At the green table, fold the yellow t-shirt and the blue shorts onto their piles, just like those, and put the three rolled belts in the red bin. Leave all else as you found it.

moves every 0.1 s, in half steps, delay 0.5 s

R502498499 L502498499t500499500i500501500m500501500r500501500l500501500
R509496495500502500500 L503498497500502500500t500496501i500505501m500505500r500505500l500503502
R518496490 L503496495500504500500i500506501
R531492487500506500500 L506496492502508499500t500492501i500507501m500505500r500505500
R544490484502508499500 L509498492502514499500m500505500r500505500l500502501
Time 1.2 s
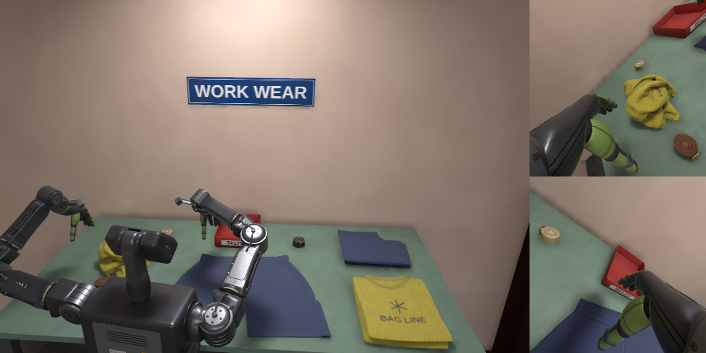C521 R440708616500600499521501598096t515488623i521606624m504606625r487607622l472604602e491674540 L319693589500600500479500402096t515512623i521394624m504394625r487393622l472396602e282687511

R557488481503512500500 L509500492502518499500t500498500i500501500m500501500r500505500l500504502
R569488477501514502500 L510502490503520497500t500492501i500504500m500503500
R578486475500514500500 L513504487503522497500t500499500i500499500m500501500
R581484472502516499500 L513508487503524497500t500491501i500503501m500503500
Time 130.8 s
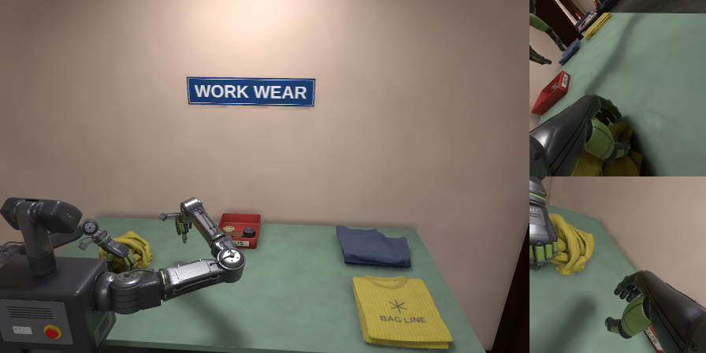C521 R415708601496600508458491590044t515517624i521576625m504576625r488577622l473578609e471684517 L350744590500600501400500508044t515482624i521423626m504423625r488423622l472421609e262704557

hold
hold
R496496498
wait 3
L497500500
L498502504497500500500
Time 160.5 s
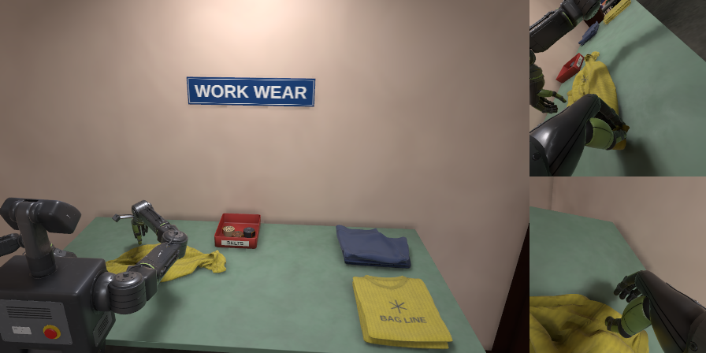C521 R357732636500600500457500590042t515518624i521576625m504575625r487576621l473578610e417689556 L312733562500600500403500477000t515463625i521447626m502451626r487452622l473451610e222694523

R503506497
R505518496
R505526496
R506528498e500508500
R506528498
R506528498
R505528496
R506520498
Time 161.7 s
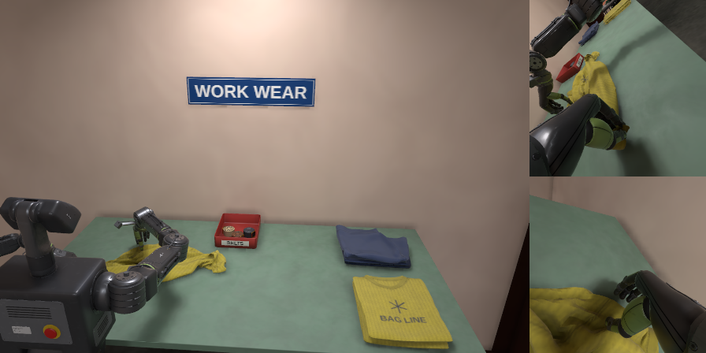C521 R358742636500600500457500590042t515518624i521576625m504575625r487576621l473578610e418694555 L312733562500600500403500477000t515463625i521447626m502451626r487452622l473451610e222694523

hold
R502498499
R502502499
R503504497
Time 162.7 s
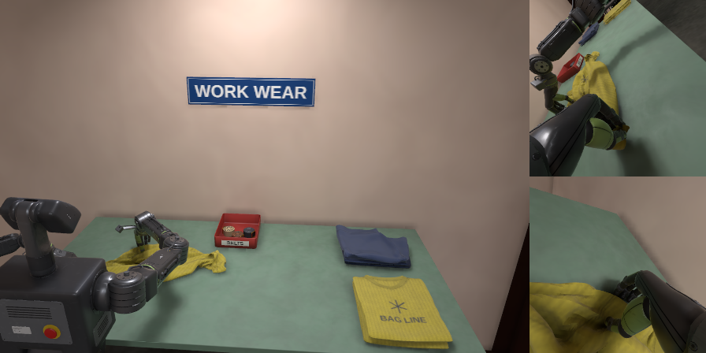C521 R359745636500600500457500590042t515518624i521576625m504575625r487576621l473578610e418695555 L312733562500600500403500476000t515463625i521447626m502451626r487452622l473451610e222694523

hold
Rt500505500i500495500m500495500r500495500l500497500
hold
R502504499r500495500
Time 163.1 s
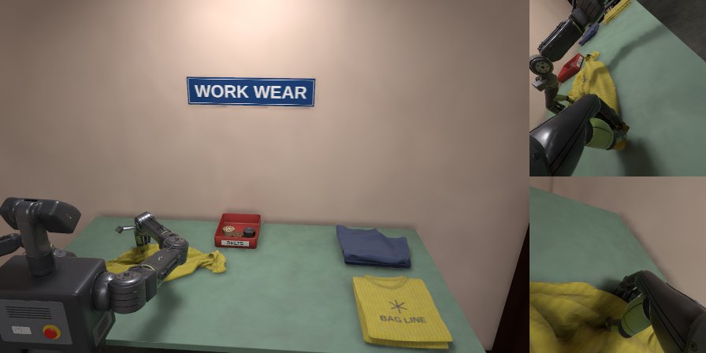C521 R359746636500600500457500590042t515518624i521576625m504575625r487576621l473578610e418695555 L312733562500600500403500477000t515463625i521447626m502451626r487452622l473451610e222694523

R502504499500500500500t500505500i500495500m500495500r500495500l500497500
Rm500495500r500495500
Rt500504500i500495500r500495500l500497500
Rt500505500i500495500m500495500r500495500l500497500
Rt500505500i500495500m500495500r500495500l500496500
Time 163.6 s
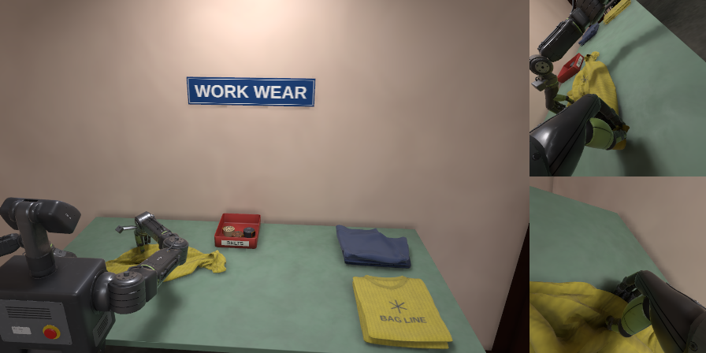C521 R359746636500600500457500590035t515521624i521571625m504571625r487571621l473575610e417695555 L312733562500600500403500477000t515463625i521447626m502451626r487452622l473451610e222694523

Rt500505500i500495500r500495500l500496500
Rt500506500i500495500m500495500r500495500l500496500
Rt500506500i500495500m500495500r500495500l500495500
Rt501506500i500495500m500495500r500495500l500495500
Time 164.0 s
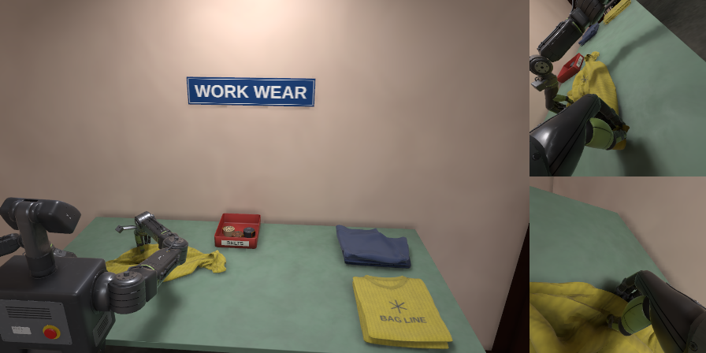C521 R358746636500600499457500590027t515524625i521565625m504566625r487565621l473572610e417695555 L312733562500600500403500477000t515463625i521447626m502451626r487452622l473451610e222694523

Rt501506500i500495500m500495500r500495500l500494500
R503506497t501506500i500495500m500495500r500495500l500494500
Rt500507500i500494500m500495500r500495500l500494500
Rt500507500i500494500m500494500r500495500l500494499
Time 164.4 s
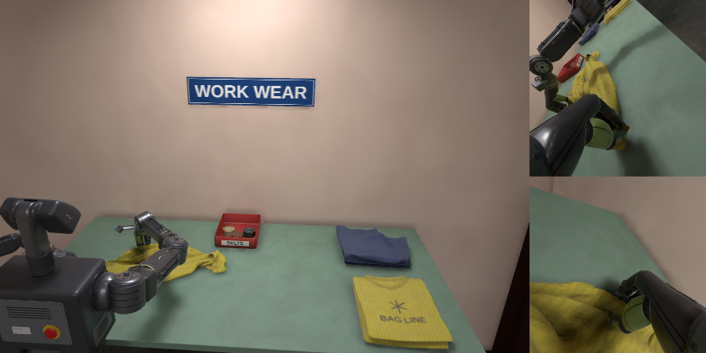C521 R358745636500600500457500590016t514529625i521559625m504559625r487559622l473567610e417695555 L312733562500600500403500477000t515463625i521447626m502451626r487452622l473451610e222694523

Rt500508499i500494499m500494500r500495500l500494499
R502506499t500503499i500494498m500494499r500496500l500494500
R503506497t501512497i499493498m500496498l500493500
R503504497t502525491i498488495m500494496
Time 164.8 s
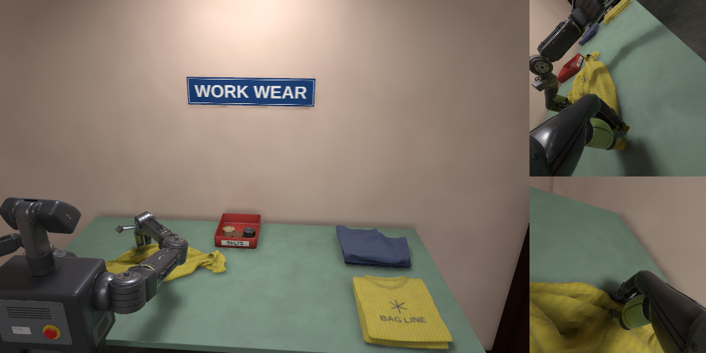C521 R358745636500600500457500590007t515533625i521554626m504555626r487554622l473560610e417695555 L312733562500600500403500477000t515463625i521447626m502451626r487452622l473451610e222694523

Rt504535485i497482492m500491495
Rt504537482i498481491m501490494
R503506497t504537483
hold
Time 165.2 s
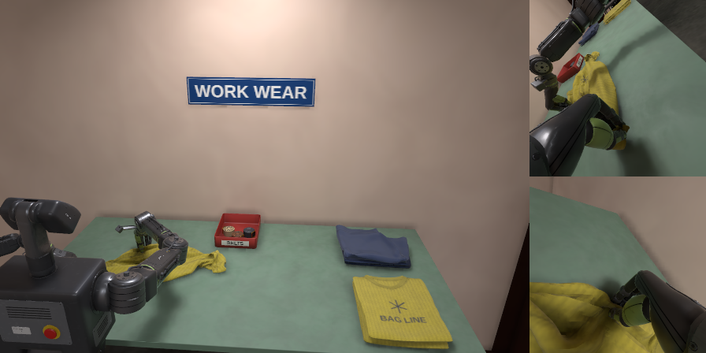C521 R358745636500600500457500590002t515534626i522550626m504550627r487548622l473552609e417695555 L312733562500600500403500476000t515463625i521447626m502451626r487452622l473451610e222694523

hold
hold
hold
hold
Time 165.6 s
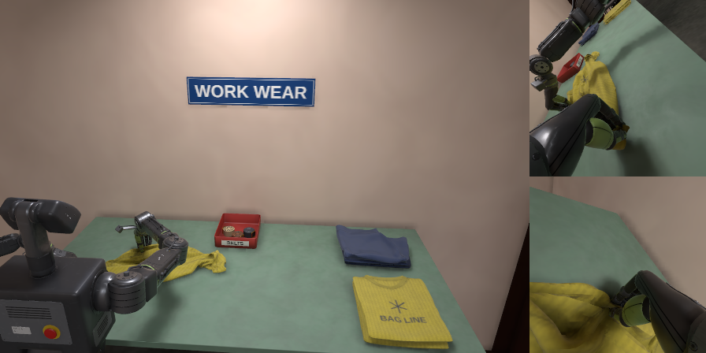C521 R358745636500600500457500590000t515536625i521550626m504551626r487548622l473549609e417695555 L312733562500600500403500476000t515463625i521447626m502451626r487452622l473451610e222694523

R503500497 L502494499
R505494496 L502490499
R505486496i499480491 L502486499
R505476496 L502484499500498500500
R506470495 L502482499
R506468495 L502478499
R506464495 L502474499500498500500
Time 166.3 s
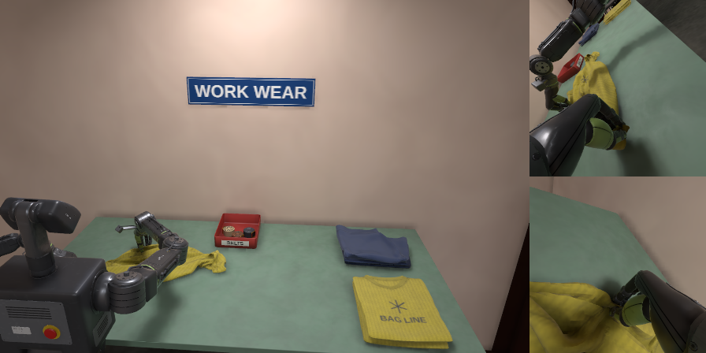C521 R359745636500600500457500590000t515536625i520551626m505551626r487548622l473549609e418695555 L312732562500600500403500476000t515463625i521447626m502451626r487452622l473451610e222693523

R508460494 L503472500
R509458492 L501470502500498500500
R511456491 L501468502500498500500
R512452493503502500500 L501464502502496499500
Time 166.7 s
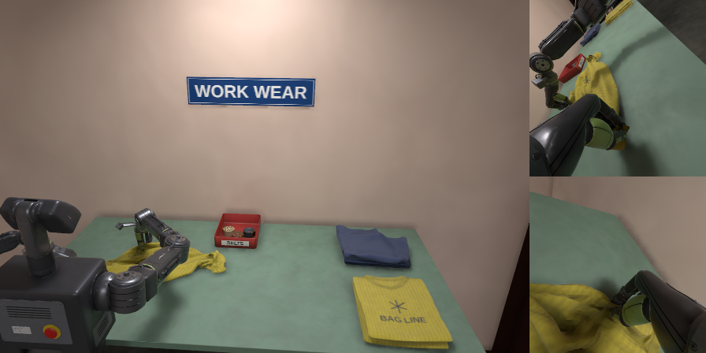C521 R359740635500600500457500590000t515536625i521550626m505551626r487548622l473549609e419693555 L312728562500600500403500476000t515463625i521447626m502451626r487452622l473451610e223692524

R514448489 L500462503502494496500
R518448488504504502500 L500460503502494496500
R521448485507504502500 L498458504503492495500
R526448484507504502500e534474490 L498458504503492495500
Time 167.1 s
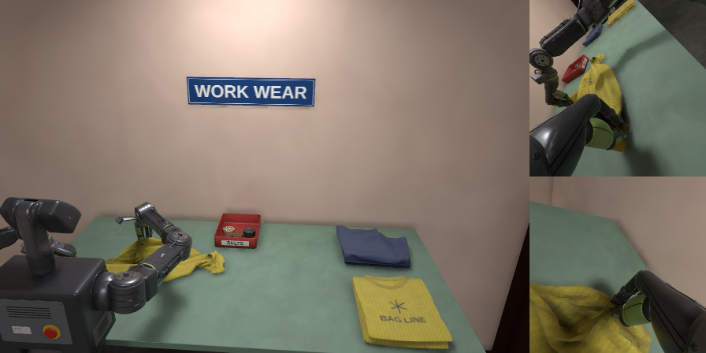C521 R361733635500600500457500590000t515536625i521550626m505551626r487548622l473549609e421690555 L312723563501600500403501474000t515463625i521447626m502451626r487452622l473451610e223691525

R529448484507504502500 L497458505503492495500e491484492
R530450483507504505500 L495458504502494493500
R532448482508502504500 L495456507504492492500
R536452481507502502500 L495458507504492492500
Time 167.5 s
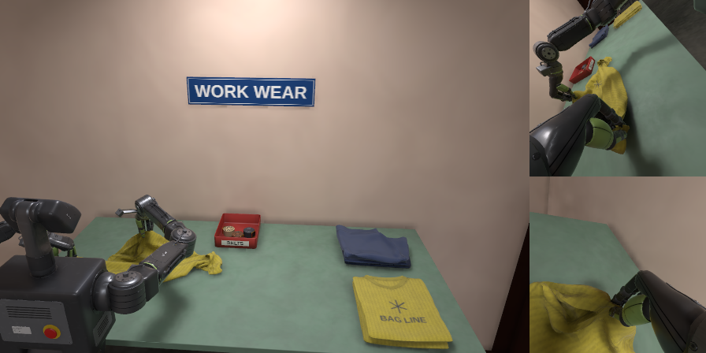C521 R364721633499600504459496591000t515536625i521550626m505552626r487548622l473549609e427685554 L311714564504600502405504470000t515463625i521447626m502451626r488452622l473451610e223689525

R536450481507504502500 L494458508505492493500
R537452479505504503500 L494458508503492495500
R538454477505504503500 L494458508503492495500
R539454478507504502500 L494458508505494493500
